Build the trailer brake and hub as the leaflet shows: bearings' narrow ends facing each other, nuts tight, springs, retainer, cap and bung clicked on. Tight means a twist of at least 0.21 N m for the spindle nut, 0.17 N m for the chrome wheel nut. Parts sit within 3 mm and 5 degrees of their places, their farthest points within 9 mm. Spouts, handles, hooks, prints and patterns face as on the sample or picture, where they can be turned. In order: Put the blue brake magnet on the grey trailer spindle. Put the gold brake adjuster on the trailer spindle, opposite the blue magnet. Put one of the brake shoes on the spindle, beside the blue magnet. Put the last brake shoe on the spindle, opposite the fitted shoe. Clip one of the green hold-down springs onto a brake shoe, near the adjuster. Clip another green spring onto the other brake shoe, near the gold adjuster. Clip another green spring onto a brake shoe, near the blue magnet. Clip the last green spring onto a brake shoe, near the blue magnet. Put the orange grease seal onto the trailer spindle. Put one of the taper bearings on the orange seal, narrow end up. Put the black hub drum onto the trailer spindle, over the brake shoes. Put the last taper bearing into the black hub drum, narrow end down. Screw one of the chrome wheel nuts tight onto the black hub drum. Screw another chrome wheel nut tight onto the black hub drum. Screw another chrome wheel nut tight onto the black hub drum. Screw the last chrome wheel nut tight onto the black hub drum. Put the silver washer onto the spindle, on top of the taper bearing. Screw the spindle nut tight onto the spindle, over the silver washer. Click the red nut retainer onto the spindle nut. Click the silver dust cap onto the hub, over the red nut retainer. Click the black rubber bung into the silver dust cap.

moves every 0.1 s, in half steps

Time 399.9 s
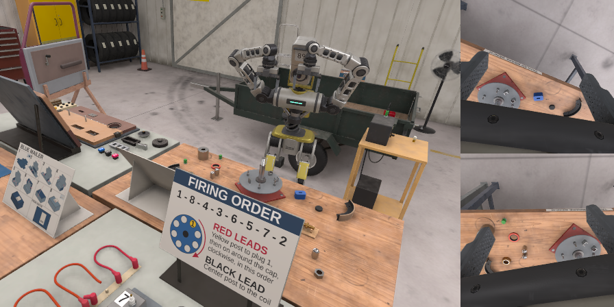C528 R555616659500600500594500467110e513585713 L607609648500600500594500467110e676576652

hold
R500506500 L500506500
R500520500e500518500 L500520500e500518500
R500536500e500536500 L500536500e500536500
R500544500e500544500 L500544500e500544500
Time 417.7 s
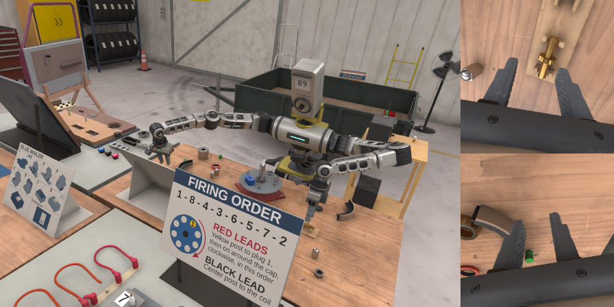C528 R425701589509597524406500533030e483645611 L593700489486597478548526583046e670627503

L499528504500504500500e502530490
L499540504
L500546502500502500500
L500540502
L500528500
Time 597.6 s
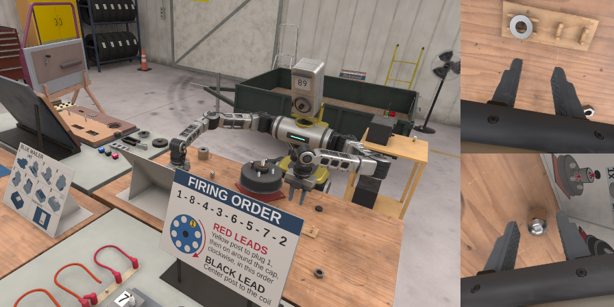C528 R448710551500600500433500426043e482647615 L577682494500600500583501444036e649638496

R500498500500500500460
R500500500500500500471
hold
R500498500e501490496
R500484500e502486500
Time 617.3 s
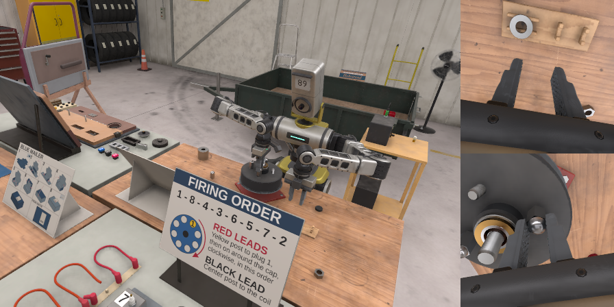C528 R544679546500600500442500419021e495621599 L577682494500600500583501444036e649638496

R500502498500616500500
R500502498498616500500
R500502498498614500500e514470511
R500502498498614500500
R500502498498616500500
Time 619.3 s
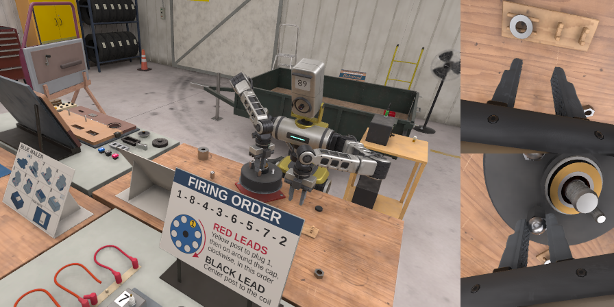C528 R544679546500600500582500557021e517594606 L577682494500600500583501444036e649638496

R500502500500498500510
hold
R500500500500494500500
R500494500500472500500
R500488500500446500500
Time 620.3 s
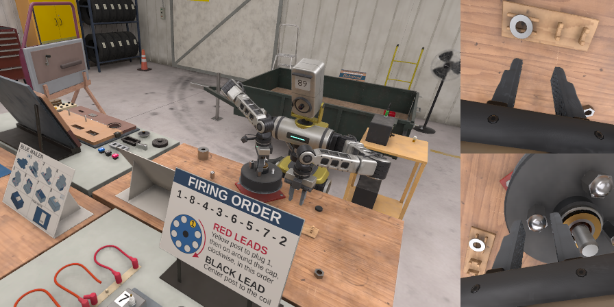C528 R544677546500600500482500598031e507602604 L577682494500600500583501444036e649638496

R500500500500386500500
R500500500500386500500
R500500500500386500500e479528492
R500500500500386500500
R500502500500388500500
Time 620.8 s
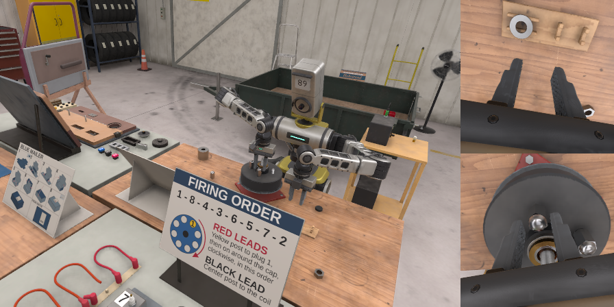C528 R544677546500600500404500529031e500611602 L577682494500600500583501444036e649638496

R498502500500388500500
R500504500500390500500e487524492
R500506500500406500500
R500506500500426500500
R500504500500454500500
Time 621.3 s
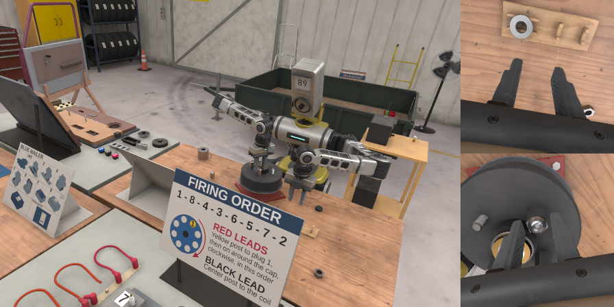C528 R544679546501600500415500447031e496618600 L577682494500600500583501444036e649638496

R500502500500478500469
hold
hold
R500500500500500500500
R500500500500504500500
R500500498500528500500
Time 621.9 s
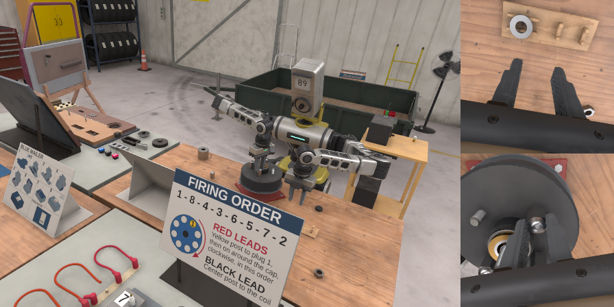C528 R544679546500600500418500443021e495619600 L577682494500600500583501444036e649638496

R500502498500556500500
R502502498500584500500e513476506
R502502498500606500500
R502502498500614500500
R502502498500616500500
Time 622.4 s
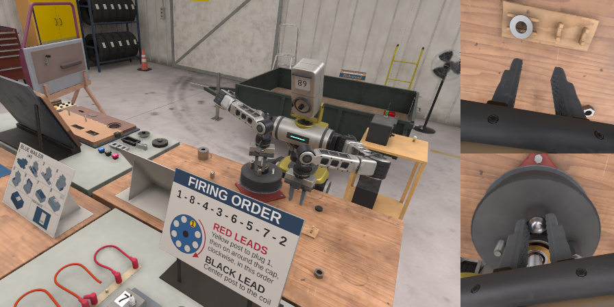C528 R544679546500600500402500521021e499613601 L577682494500600500583500444036e649638496

R504502499500616500500e523464506
R504502499500616500500
R504502499500616500500
R504502499500612500500
R504502499500592500500
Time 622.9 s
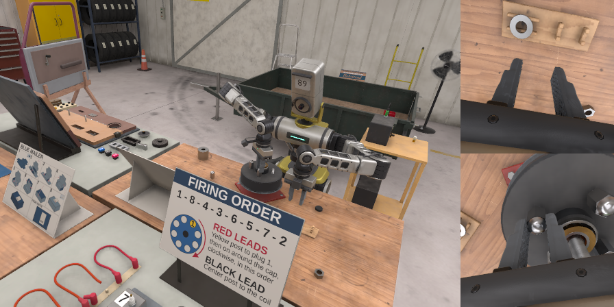C528 R544679546500600500473500596021e505605603 L577682494500600500583500444036e649638496

R504502499500566500500
R502502500500536500500
R502502500500514500500
R504502499e508494501
hold
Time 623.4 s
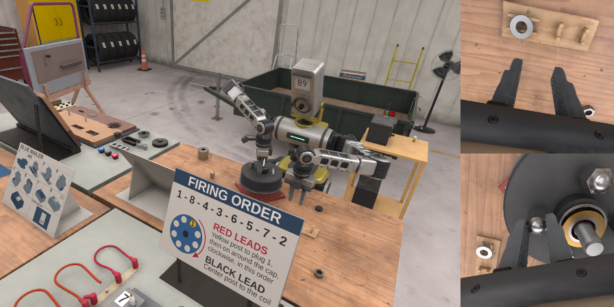C528 R544679546499600500504500600021e508602604 L577682494500600500583500444036e649638496

hold
R505502497498500498514
hold
hold
hold
hold
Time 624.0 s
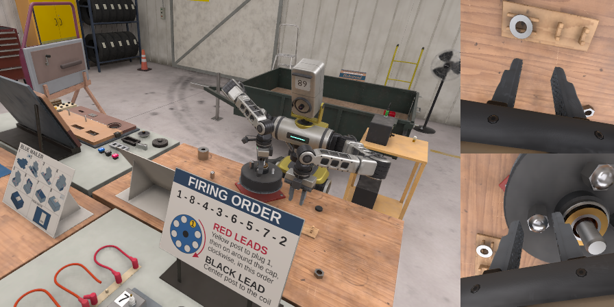C528 R545679545500600500504500600035e508602603 L577682494500600500583501444036e649638496

hold
R502482500
R500466502500498500500
R493454507500490500500
R482452511500478500500
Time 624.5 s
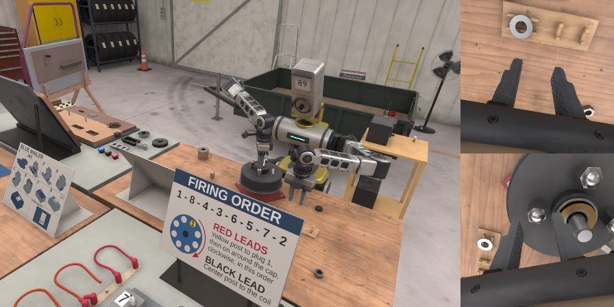C528 R544671546500600500499500600035e507601606 L577682494500600500583501444036e649638496

R464468522500454500500
R449490534502434500500
R440506538500424500500
R440514538500422500500
R440520538500422502500e459542548
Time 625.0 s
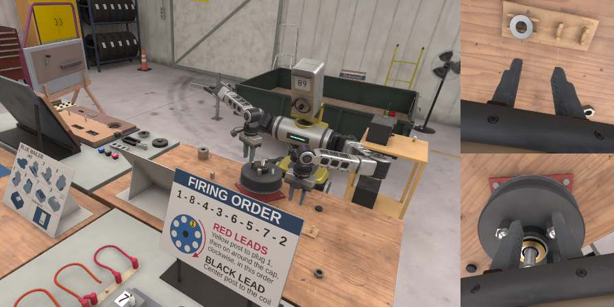C528 R529670556500600500438501579035e495609618 L577682494500600500583501444036e649639496

R440524538500422502500e463542550
R440524540502420500500e465548551
R440526540502420500509e470550552
R440528538500422500500e476550553
R440530538500422502500
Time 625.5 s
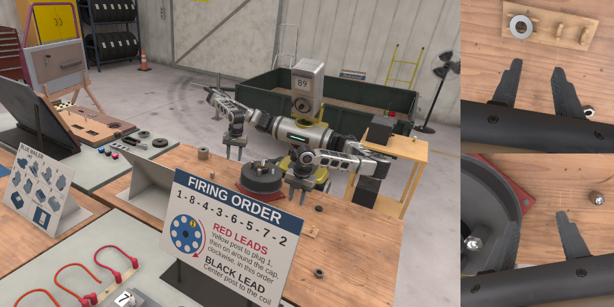C528 R512678567501600500401501516044e487623633 L577682494500600501583501444036e649638496

R440530538500420502500
R442532538502420500500
R440534538502422500500
R440538538500422502500
R442544538500422502500e503538549
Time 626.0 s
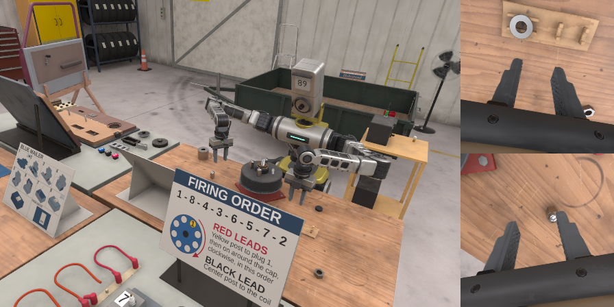C528 R496688577500600500417500444044e484637647 L577682494500600500583501444036e649638496

R445550535500426500500
R459548525500444500500
R474546518500466500500
R488532508500484502500
R498516502
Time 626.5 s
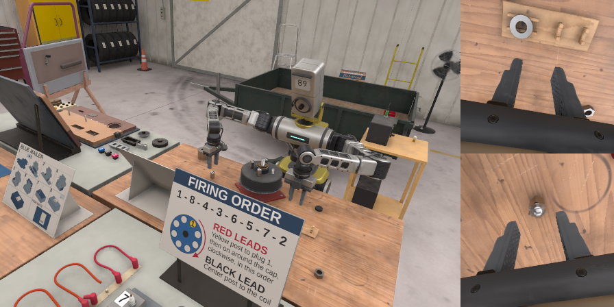C528 R488699583500600500443499418044e485645655 L577682494500600500583501444036e649638496

R500506498
hold
hold
hold
R500510500
R500522500
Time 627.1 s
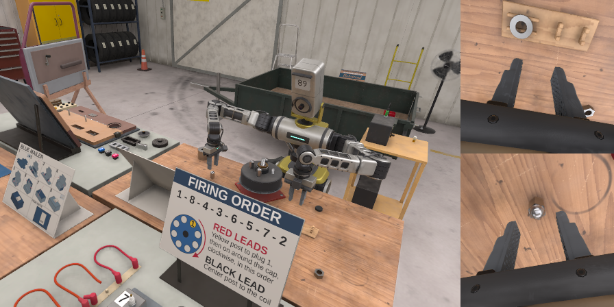C528 R488700582500600500443499418044e485645655 L577682494500600500583501444036e649638496

R500536500
R500542500
R502536500
R502524500
R500512500
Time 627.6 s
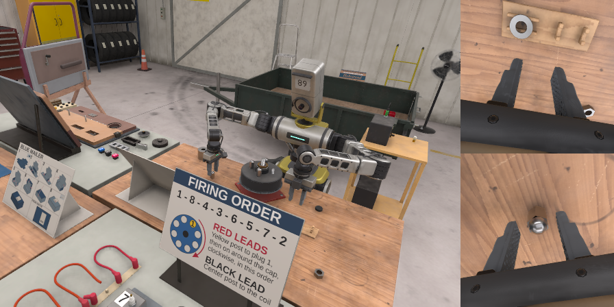C528 R488709583500600500443499418044e484647654 L577682494500600500583501444036e649638496

hold
hold
hold
R500500500500500498460
R500500500500500498460
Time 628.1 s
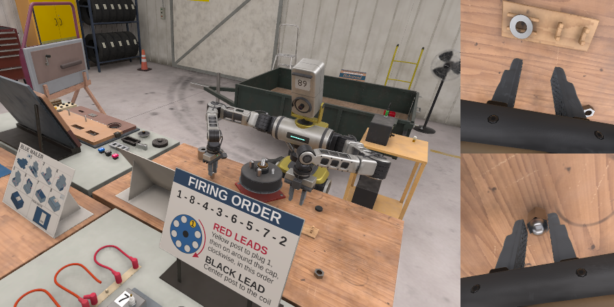C528 R488710582500600500443500418021e484647654 L577682494500600500583501444036e649638496

R500500500500498500474
hold
R500492500
R500478500
R500456500
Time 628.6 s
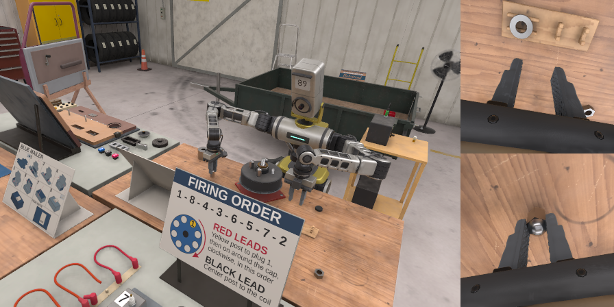C528 R488706583500600500443500418021e484647655 L577682494500600500583501444036e649638496

R504434499500496502500
R513418494500486502500
R524408490502476500500e499464484
R537408484502462498500
R551414479500448500500
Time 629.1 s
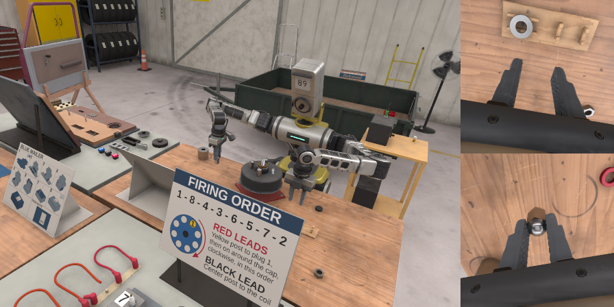C528 R495683580500600500465500406021e484639652 L577682494500600500583500444036e649638496

R561426476500438500500
R567436475500432500500
R570446472500428498500e504454454
R570456472500426498500e509452451
R570462472500428500500
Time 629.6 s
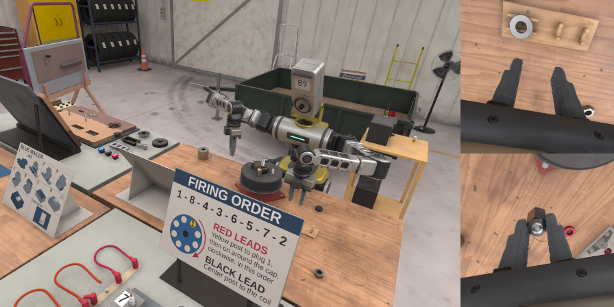C528 R514667572500600500531500405021e485627639 L577682494500600500583500444036e649638496

R570468472500428500500
R572472472500426498500
R570472472500426498500e516466442
R570472472500428500500e521466441
R570474472500428500500e523472439
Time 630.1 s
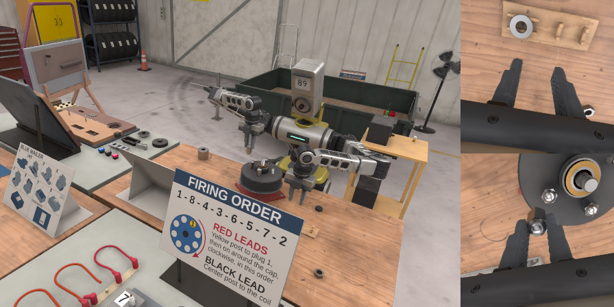C528 R533659565500600500585500448021e489617623 L577682494500600500583500444036e649638496

R570478472500428500500e523478437
R570482472500428498500e526482436
R572488472500426498500e528488434
R570498472498426500500e530494432
R568516473498430500500e528502434
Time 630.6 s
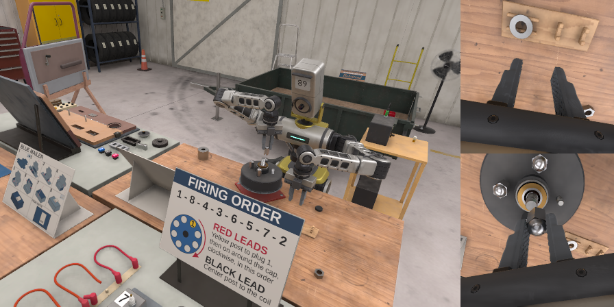C528 R553657557500600500599500515021e497613604 L577682494500600500583500444036e649638496

R561538476500436500500e524512435
R546550482500452500500e515520448
R524550490500476498500e505520470
R509538497500492498500
R502522500
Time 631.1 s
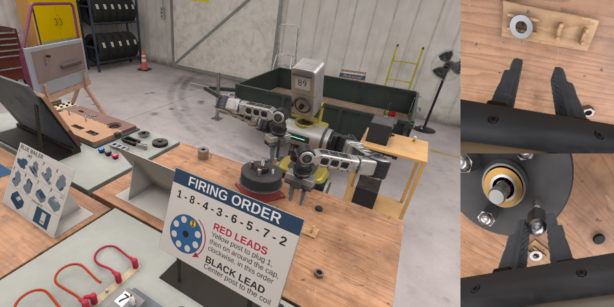C528 R561668554501600501590499544021e501617593 L577682494500600500583500444036e649638496

R500510500
hold
hold
hold
R500500500500494500500
R500502500500486500500
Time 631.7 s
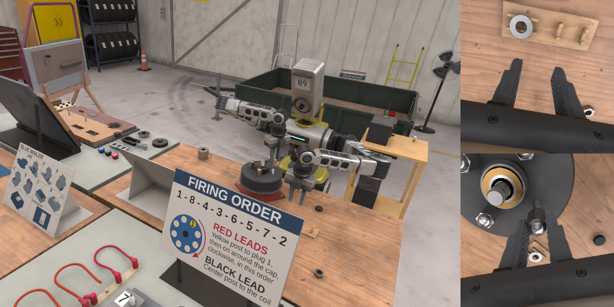C528 R561669554501600501589499545021e500618592 L577682494500600500583501444036e649638496

R500506502500478500500
R500508502500472500500
R498510500500468500500
R498508500500468500500
R500508500500472502500
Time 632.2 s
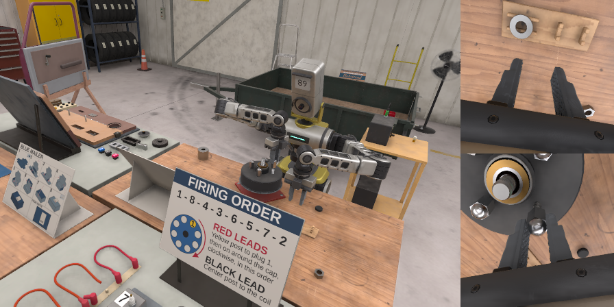C528 R561671554501600501574499567021e499622591 L577682494500600500583501444036e649638496

R500508500500480502500
R500512500500490500500
R500514500e498502502
R500520500e498502502
R500522500500500500500
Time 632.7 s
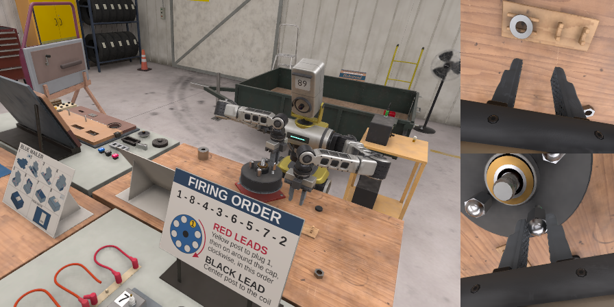C528 R561675554500600501567499574021e499623590 L577682494500600500583501444036e649638496

R500522500
R500516500
R500508500
hold
hold
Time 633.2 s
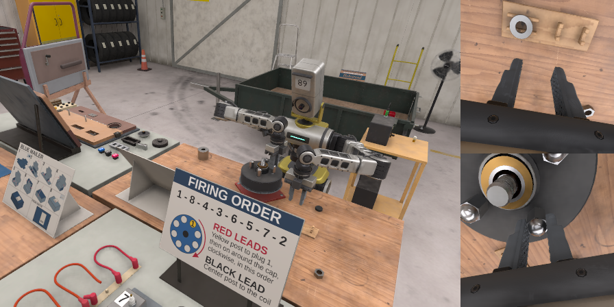C528 R561678554500600500567500574021e499625589 L577682494500600500583501444036e649638496

R500502500500524500500
R500502500500554500500
R500500500500580498500e504476513
R500500500500600498500
R500502500500610500500
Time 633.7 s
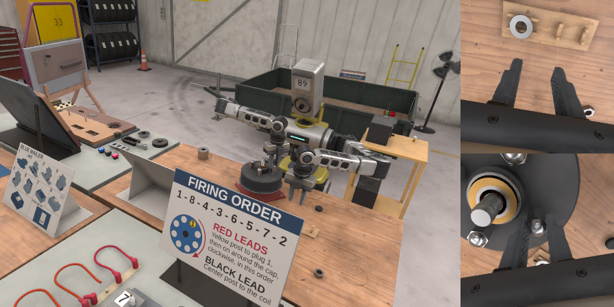C528 R561678554500600500597500526021e500620591 L577682494500600500583501444036e649638496

R500500500500610500500e510468514
R500500500500610500500
R500500500498610500500e513466517
R500500500498610500500
R500502500498610500500e517466517
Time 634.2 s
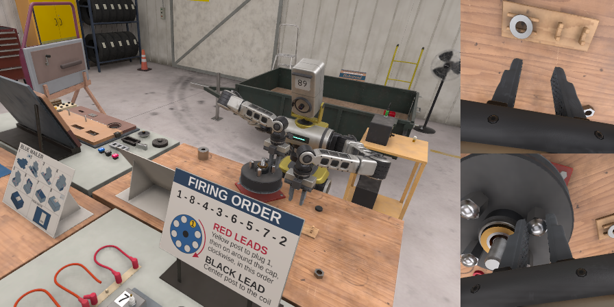C528 R562678554500600500571500429021e503612595 L577682494500600500583501444036e649638496

R500500500498608500500
R500502500498608500500e523464518
R500502502498610500500
R500502502498610500500e527462517
R500502502500610500500
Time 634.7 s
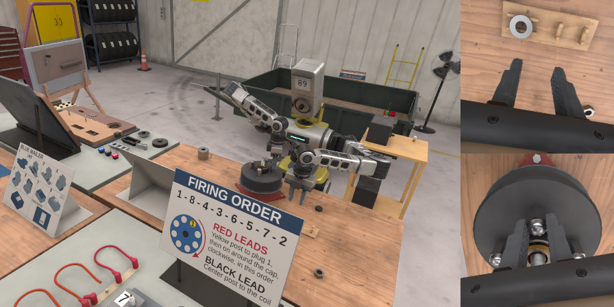C528 R562678554500600500474500403021e510602599 L577682493500600500583501444036e649638496

R500502502500610500500e536462517
R498502502500608502500
R500502502500608502500
R500502502500610502500e547464519
R500502502500610502500e536474513
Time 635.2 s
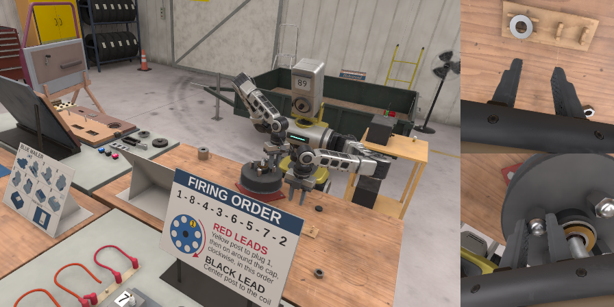C528 R562678553500600500403500474021e520592604 L577682494500600501583500444036e649638496

R500502502500610502500e513492504
R500502502500608500500e502500498
R500502502502608500500e504498499
R500502502502610500500e504498499
R500502502500610500500e500500498
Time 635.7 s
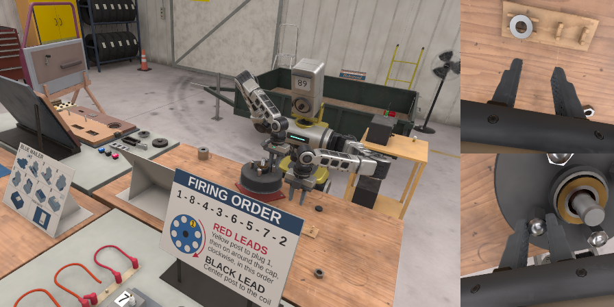C528 R561679553500600500429500570021e522591605 L577682494500600500583501444036e649638496

R502502502502610500500e496502497
R502502502502610500500e496504497
R502502502502606500500e508496501
R502502502502586500500
R502502502500562500500
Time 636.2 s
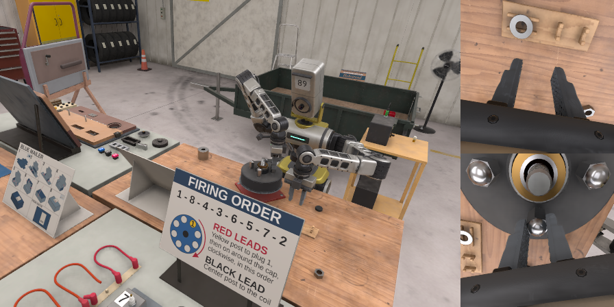C528 R561679554500600500518500598021e524590605 L577682494500600500583501444036e649638496

R502500502500532500500
R502500502502510500500
hold
hold
R502502500502498500510
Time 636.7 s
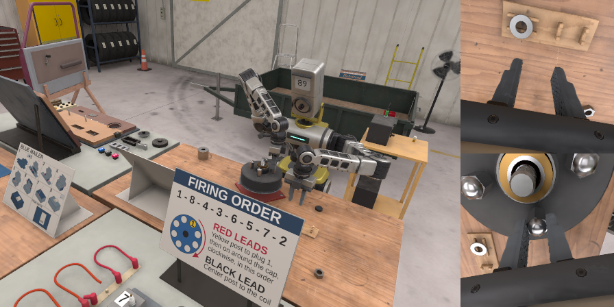C528 R561679554500600500533500595021e527588606 L577682494500600500583501444036e649638496

hold
R500500500
hold
R500496500500486500500
R500490500500462500500
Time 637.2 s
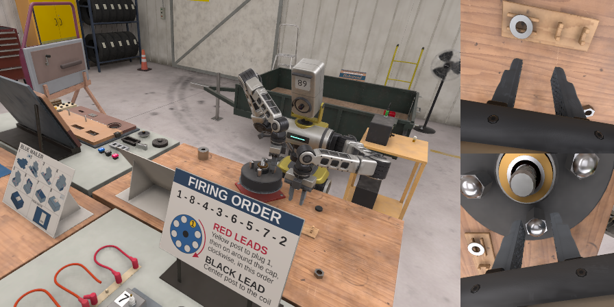C528 R562679554500600501528499596031e526589606 L577682494500600500583501444036e649638496

R500490500500432498500
R500496500500406498500
R498500500500394500500
R498500500500390500500
R500500500500388500500
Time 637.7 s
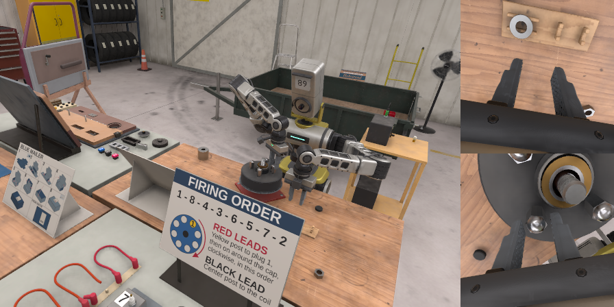C528 R562677554500600501445499584031e514597602 L577682494500600500583501444036e649638496

R500500498500388500500
R500500500500388500500e471534483
R500500500500388500500
R500502500500388500500
R500502500500388500500e478534486
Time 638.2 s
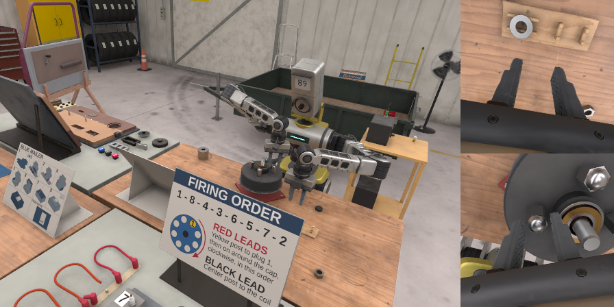C528 R561677554499600500400499492031e506607597 L577682494500600500583501444036e649638496

R500500500500388500500
R500500500500388500500
R500500500500390500500e484532487
R500500500500390500500
R502500500500388500500
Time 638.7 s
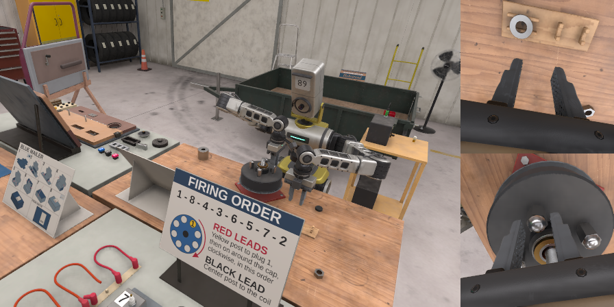C528 R561677554500600499459499409031e501616593 L577682494500600500583501444036e649638496

R500500500500388500500e490530486
R500500500502388500500
R500500500502388500500
R500502498500388500500e494530487
R500500500500388500500
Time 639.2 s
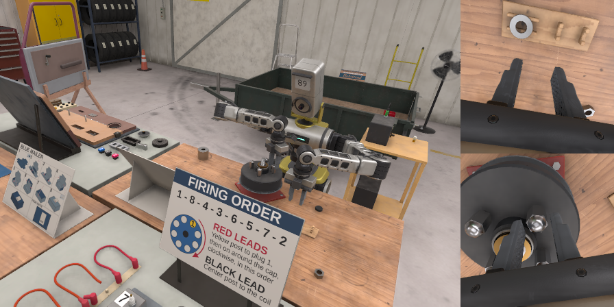C528 R561677554500600500560500420031e498625589 L577682494500600500583501444036e649638496

R502500502500388500500
R500504500500388500500e496528489
R500506500500398500500
R500506500500416500500
R500504500500442500500
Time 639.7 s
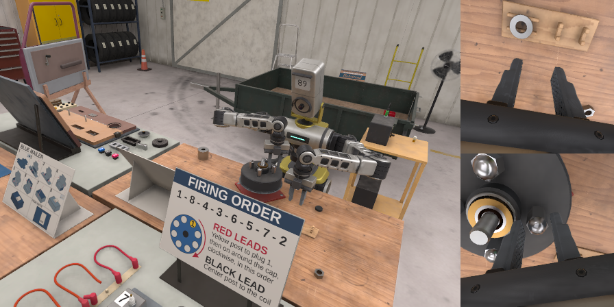C528 R562678554501600500600499505031e497633586 L577682494500600500583501444036e649638496

R500502500500468500500
R500502500500486502468
hold
R500500500500500500500
hold
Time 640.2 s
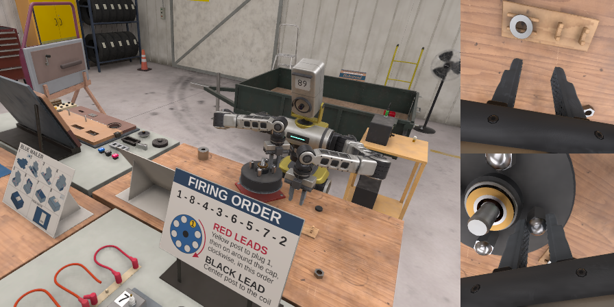C528 R562678554500600500598500520021e497634586 L577682494500600500583501444036e649638496

R500500500500514500500
R500502500500540500500
R500502500500568500500e501480508
R500502500500592500500
R500502500500608500500
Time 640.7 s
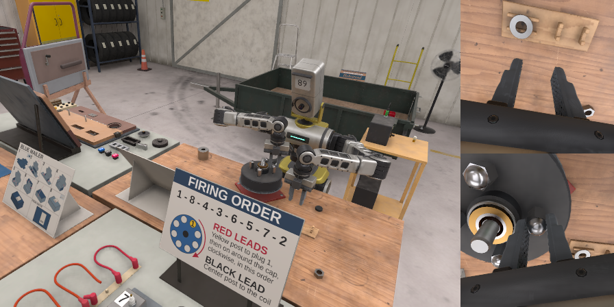C528 R562679554500600500596500472021e498631587 L577682494500600500583501444036e649638496

R500502500500612500500e504470513
R500502500500612500500
R500502500500612500500
R500502500498612500500e506470513
R500502500498612500500
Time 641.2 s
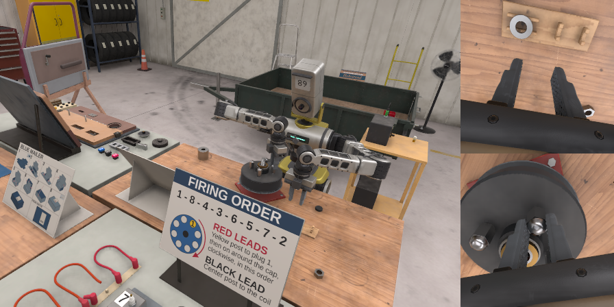C528 R562679554500600500522500402021e499623590 L577682494500600500583501444036e649638496

R500502500500612500500
R500502500498612500500e512466514
R500502500498612500500
R500502500500612500500
R500502500498612500500e516464515
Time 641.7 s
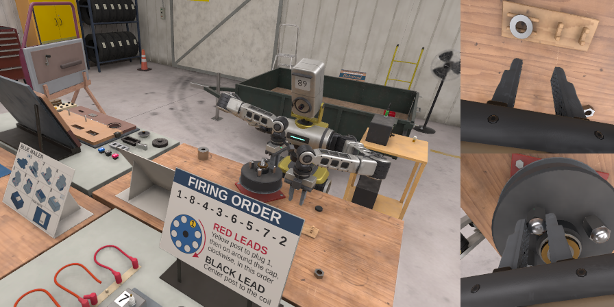C528 R562679554500600500425500434021e502614594 L577682494500600500583501444036e649638496

R500502500498612500500
R500502500500612500500
R500502502500612502500e523464516
R500502502500612502500
R500502502500612500500
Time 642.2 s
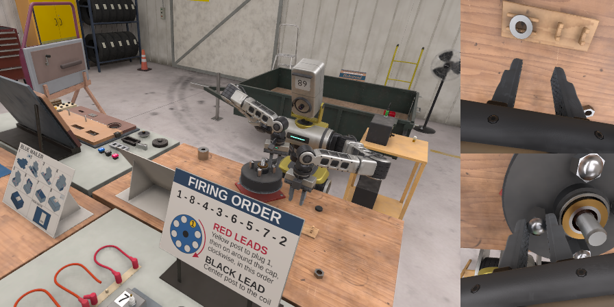C528 R562679554500600500406500534021e508605598 L577682494500600501583501444036e649639496

R500502502500612500500e534460516
R500502502500612502500
R500502502500612500500
R500502502502612500500
R500502502502612500500
